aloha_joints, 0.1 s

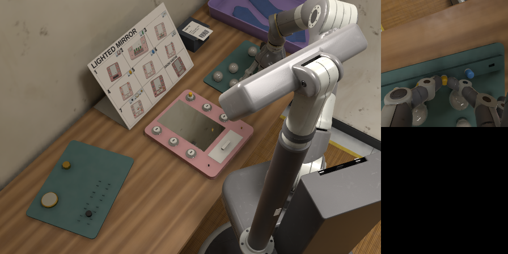R joints 36 46 20 94 -30 52 -128, 604 -199 43, -1 6 -100, -26 96 6, 6, tips 0 -16 175, 30 118 163, 0 14 177, -30 114 166. Torso joints 734. Base. Camera -357 430 1270, 55 -18 -81, -31 -95 0
[0.634, 0.810, 0.354, 1.644, -0.528, 0.907, -2.239, 0.04, 0.000, -0.016, 0.175, 0.030, 0.118, 0.163, 0.000, 0.014, 0.177, -0.030, 0.114, 0.166, 0.734, 0.000, 0.000, 0.000]

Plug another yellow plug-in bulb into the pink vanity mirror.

[0.637, 0.796, 0.358, 1.645, -0.527, 0.922, -2.246, 0.00, 0.000, -0.002, 0.169, 0.030, 0.110, 0.169, 0.000, -0.008, 0.167, -0.030, 0.108, 0.170, 0.734, 0.000, 0.000, 0.000]
